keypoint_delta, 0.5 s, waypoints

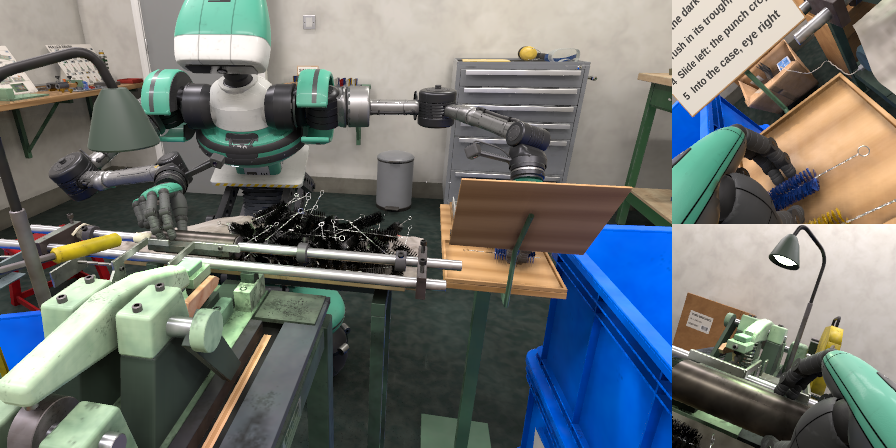R -290 327 713, 30 71 -64, -15 -63 -77, 42, tips 16 20 124, 24 74 125, 7 80 125, -10 41 61, -21 40 55. L 333 374 744, 0 100 1, 19 -1 98, 27, tips 15 -26 124, 24 -68 125, 6 -68 126, -10 -40 66, -22 -39 59. Base. Camera 1092, 0 39 92, 100 1 0

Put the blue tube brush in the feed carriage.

R499503498497491490501511512t501506499i499497499m500497500r500500500l500500500 L500501499496499481504499521t500496499i500506500m500506499r500500500l500500500 B500500500
